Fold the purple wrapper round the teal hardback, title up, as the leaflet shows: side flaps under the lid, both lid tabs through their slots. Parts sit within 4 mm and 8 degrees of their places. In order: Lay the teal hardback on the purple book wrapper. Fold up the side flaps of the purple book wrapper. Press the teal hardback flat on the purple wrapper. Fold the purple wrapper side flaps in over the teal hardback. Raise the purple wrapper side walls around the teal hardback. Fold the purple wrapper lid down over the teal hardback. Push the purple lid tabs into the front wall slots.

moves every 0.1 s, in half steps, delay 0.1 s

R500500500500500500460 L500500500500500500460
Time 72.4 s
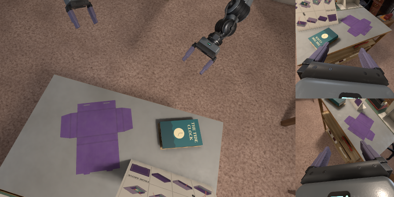C568 R437657409537564433437463431094e443622522 L562661356440551438432508573094e631578453

R499492487496490506460 L506478495510500517460
R497482470490474518460 L518446487527502540460
R493476457488462527500 L525418482541504556500
R491474456485456531500e402502450 L525402487551506564460
R487472457486454533460e383492450 L519392494562510564460
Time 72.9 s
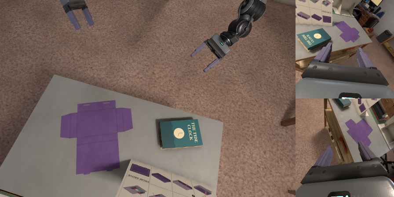C568 R436653402541565436460450423075e434623516 L566648354424541450437469571070e633573450

R484472459487452534460e369476445 L514388498568514561460
R484472455486450537460e362460438 L506386495572518557464
R484472455487448539460e371448429 L495392494577520553500
R485470458488450536468e395444425 L485408487572518542500
R487472462490456531500e413442430 L475434483563516526500
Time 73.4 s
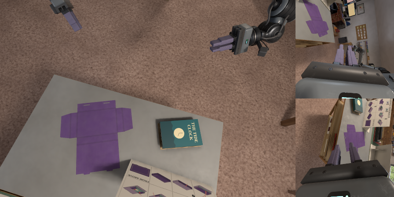C568 R432645390545572448518435426023e399616499 L567619352403515482480407532013e632569441

R489476466491460528500e426440435 L469452481555516519500
R490478467490462527500e439438438 L462464475549514511500
R492478468491464524500e451440441 L455476470542512501500
R493478470493466523500e462442440 L452482467538512496500
R493476470493464523500e468440440 L448482462537512490500
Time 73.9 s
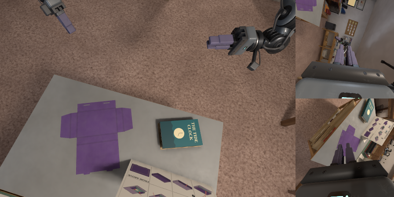C568 R430639380543580457559439447013e380599480 L558608346400508499492401486013e624568423

R491474467492462526500e473438440 L441484457535510480500
R490474465491462528500e479434439 L437488454532508470500
R490474465491460528500e485432439 L436488450531508462500
R488468459492456530500e489422432 L434482442527504448500
R486464454490450535500e495412427 L432478434523498435500e395410420
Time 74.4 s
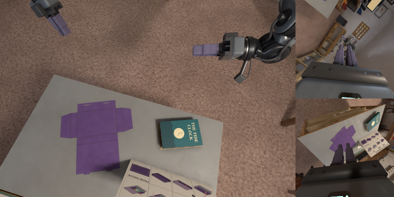C568 R427632371536587465587456480013e374581463 L541605333406531513467417456013e607558401

R479460450489448538500e506412431 L437474434519492425500e390396438
R477460449490446540500e516416433 L437472439513484422500e389396454
R479460448490444542500e524416436 L432480448507476420500e384410467
R476458447491444544500e530420440 L423494461503470424500e377430477
R473458446491444544500e536434448 L416510475498464433500e380456489
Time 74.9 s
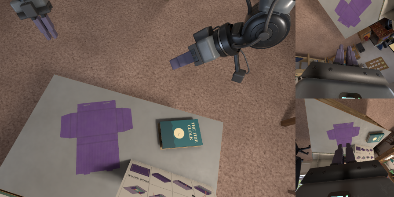C568 R421620355516594470593496537013e378553441 L521598315451587509431468435013e570528383

R475458445490444542500 L415524488491462442500
R478462446490446542500 L417532496486460454500
R481464449492450541500 L420532499478460466500
R485466452494452540500 L428524497472460478500
R487466453495454537500 L435510497469460490500
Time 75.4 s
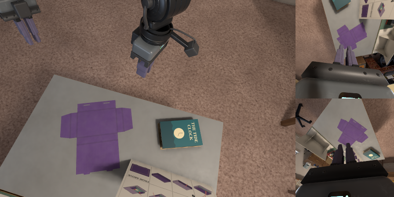C568 R415610341497594466562528573013e387542432 L502604312488598487449483416013e551526383

R488466455496458535500 L438496495465464501500
R490468458497462532500 L443484495465466510500
R492474468496470526500 L455480498471474513500
R495486485 L477488502484486507500
R498498496499498503500 L494498501496496502500
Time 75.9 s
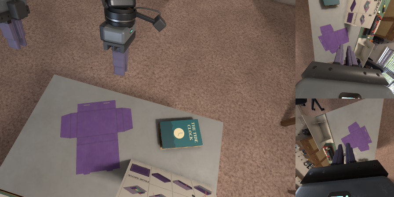C568 R413602331484590459523544587013e396534427 L487602311494590457477456413013e550527383

hold
R500500500500500500500
hold
hold
L502502499
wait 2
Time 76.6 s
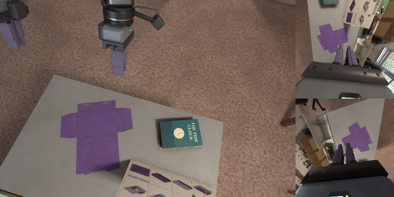C568 R413602331484590459523544587013e397534427 L487602311494590456478456413013e550527383

hold
B500503503
B500512513
B500526527
B501540540
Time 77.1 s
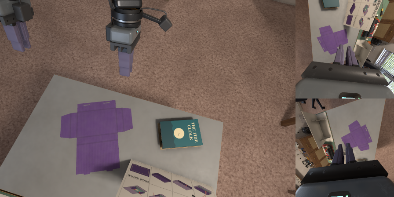C568 R420602327485590458520544588013e400534424 L495602310495590456480456412013e554527383

B502550550
B504556557
B506558560
B507556558
B506550551
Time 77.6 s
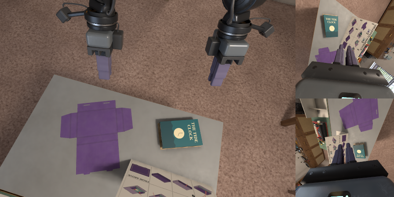C568 R485602306494590456502544590013e441534398 L562602304505590456498456410013e601527388

B505541542
B504529530
B502514515
hold
hold
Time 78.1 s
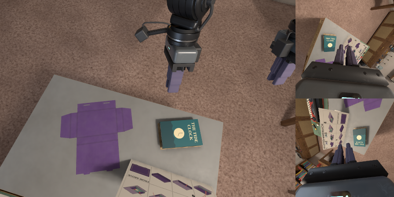C568 R523602299499590456491544589013e475534383 L599602307509590457509456411013e634527396

hold
hold
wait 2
R500502500 L500502500
R500506500e500506500 L500506500e500506500
R500514500e500514500 L500514500e500514500
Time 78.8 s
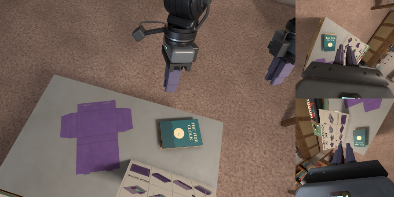C568 R521602299499590456492544589013e473534384 L598602307509590457509456411013e633527395

R500520500e500520500 L500520500e500522500
R500526500e500526500 L500526500e500526500
R500532500e500532500 L500532500e500532500
R500538500e500538500 L500538500e500536500
R500544500e500540500 L500544500e500540500
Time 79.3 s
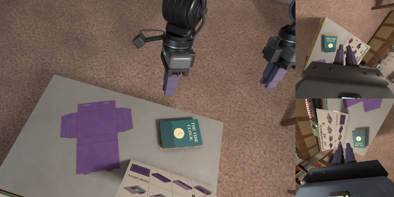C568 R522608299499590456492544589013e474540384 L598608307509590457509456411013e633534395

R500546500e500542500 L500546500e500542500
R500546502e500544500 L500546502e500544500
R500542500e500544500 L500542500e502544500
R500536500e500538500 L500536500e500538500
R500538500e500538500 L500538500e500538500
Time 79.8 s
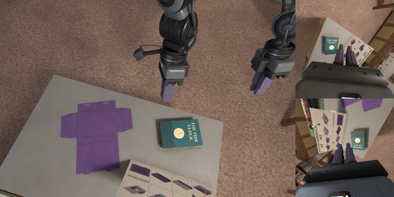C568 R522621299499590456492544589013e474552384 L598621307509590457509456411013e633545395

R500542500e500540500 L500542500e500540500
R500538500e500538500 L500540500e500538500
R500534500e500536500 L500534500e500536500
R500538500e500538500 L500538500e500538500
R500540500e500538500 L500540500e500540500
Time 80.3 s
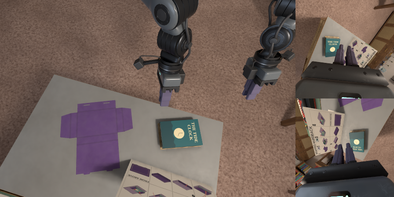C568 R522631299499590456492544589013e474563384 L598631307509590457509456411013e633556395

R500538500e500536500 L500536500e500538500
R500536500e500538500 L500536500e500536500
R500536500e500538500 L500538500e500536500
R500534500e500534500 L500534500e500534500
R500536500e500534500 L500534500e500534500
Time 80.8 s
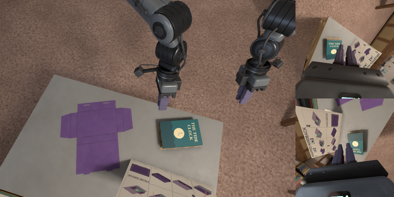C568 R522642299499590456492544589013e474574384 L598642307510590457509456411013e633567395

R500538500e500538500 L500538500e500538500
R500538500e500540500 L500540502e500540500
R500540500e500542500 L500540500e500542500
R500542500e500542500 L500540500e500542500
R500544500e500542500 L500542500e500542500
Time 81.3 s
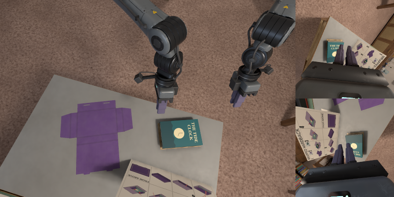C568 R522652299499590456492544589013e474584384 L598653307509590457509456411013e633577395

R500540500e500540500 L500542500e500540500
R500538500e500540500 L500540500e500540500
R500540500e500540500 L500540500e500540500
R500540500e500540500 L500538500e500540500
R500540500e500540500 L500540500e500540500
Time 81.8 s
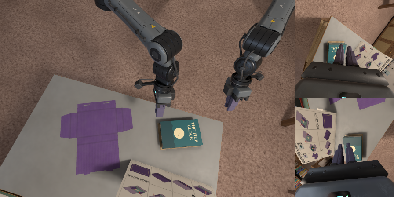C568 R522664299499590456492544589013e474596384 L598664307509590457509456411013e633589395

R500542500e500542500 L500542500e500542500
R500542500e500542500 L500542500e500542500
R500540502e500540500 L500540500e500542500
R500542500e500542500 L500542500e500542500
R500544500e500544500 L500544500e500544500
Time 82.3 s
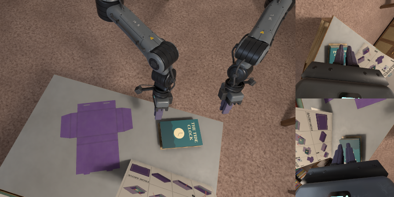C568 R522677299499590456492544589013e474610384 L598677307509590457509456411013e633603395

R500542500e500544500 L500542500e500542500
R500542500e500542500 L500542500e500542500
R500542500e500542500 L500542500e500542500
R500542500e500544500 L500542500e500544500
R500542500e500544500 L500542500e500544500
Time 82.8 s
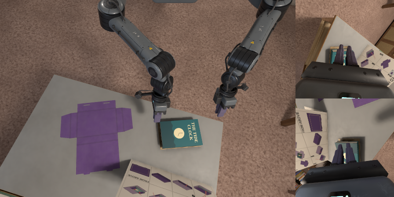C568 R522688299499590456492544589013e474619384 L598688307509590457509456411013e633612395

R500540500e500542500 L500540500e500542500
R500534500e500536500 L500534500e500536500
R500528500e500530500 L500526500e500530500
R500520500e500524500 L500520500e500522500
R500514500e500516500 L500516500e500516500
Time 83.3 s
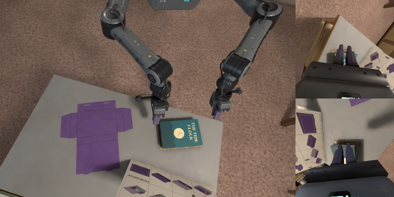C568 R522698299499590456492544589013e474630384 L598698307510590457509456411013e633623395

R500508498
hold
hold
hold
L500502500
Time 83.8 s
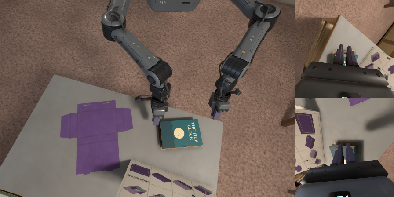C568 R522699299499590456492544589013e474632384 L598700307509590457509456411013e633625395

hold
R495500482492500499500 L495502482492500499500
R488502453480500498500 L486502451480500500500
R485504437472502498500 L481504433472502498500
R489506439468502499500 L483506435468502497500
R496508450466500499500 L488508447466502497500
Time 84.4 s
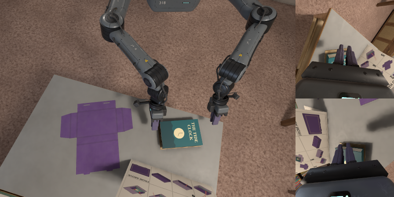C568 R520700290500583445493555583013e472634384 L596700298510584446508445417013e630627394

R501512464466500499500 L489512459466502499500
R508524479474502496500 L488526473474500498500
R513544491486500497500 L485542487486500499500
R518552499494500500500 L482552495
R522548502 L480548500
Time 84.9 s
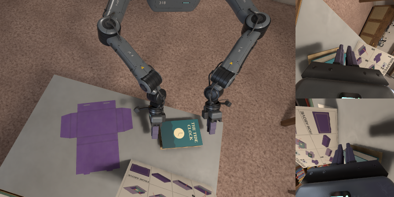C568 R521706282501568426495574567013e468642385 L593706288512568427506426432013e629635394

R522536502 L480536500498500500500e478518496
R520522500 L480522500
R518508501e516502497 L480510500
R518502501e516498497 L482502499
R516500501e512496497 L486500499
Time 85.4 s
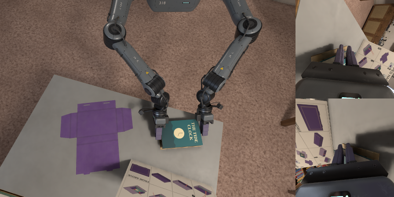C568 R526714282500567426495574567013e473646384 L587715287512567426506426433013e624640392

R520500502 L482500499
R522500502 L480500500
hold
hold
R520494502 L480494502
R520486502 L480486502
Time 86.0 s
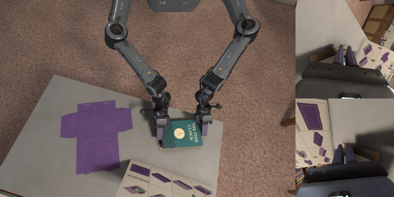C568 R527714282500567426494574567013e474646384 L586715287512567427505426433013e623640392

R520474500500498496500 L480474502
R518462495500494496500 L476464500500496504500
R513462483500488498500 L468464501500488504500
R506470471500482498500 L460470505498482502500
R503478468500478496500 L456478507498480502500
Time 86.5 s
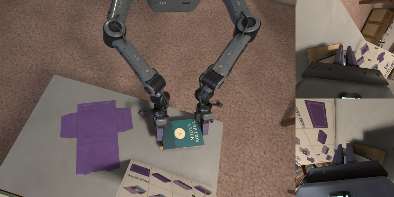C568 R526708279504567426490574567013e473643384 L585708287517567428509426433013e621638392

R504484470500476496500 L454486508498478502500
R506488469500476496500 L456488505498478502500
R510488471500478498500 L458488505500480504500
R515490485500486498500 L468492502500486504500
hold
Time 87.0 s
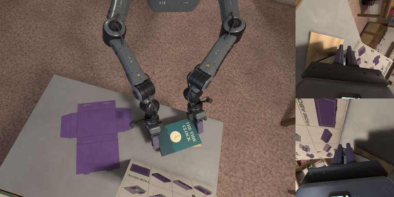C568 R522705270519567429477574564013e473642384 L578706289530567432522426436013e603640391

hold
hold
R522496502
B500499500
L482494499
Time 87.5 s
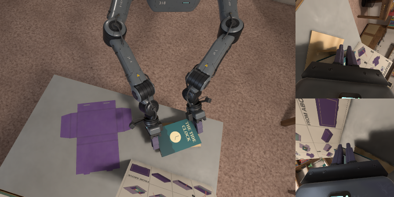C568 R522705270519567429477574563013e473642384 L578706289531567432522426437013e603640391

B499498499
B499496498
B499494497
B498493496
B498492496
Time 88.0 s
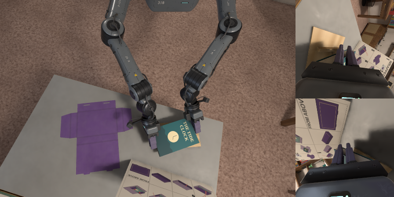C568 R517705271518567428477574564013e469642385 L574706289530567432521426436013e600640391

B498492496
B498491496
B498491495
B498490495
B497490495
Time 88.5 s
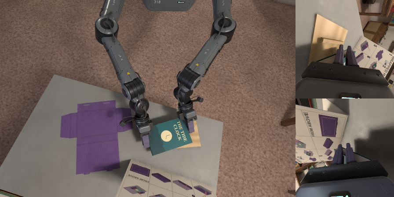C568 R509705272517567428478574564013e464642387 L566706290529567432520426436013e595640391

B497491496
B498492496
B499493496
B499494497
B499495498
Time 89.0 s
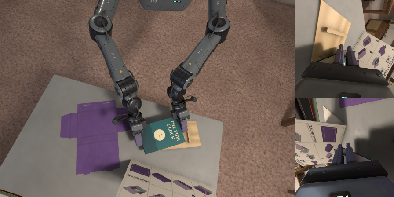C568 R501705273516567428479574564013e458642389 L558706290528567431519426436013e588640391

B499496498
B499497499
hold
hold
B499498499
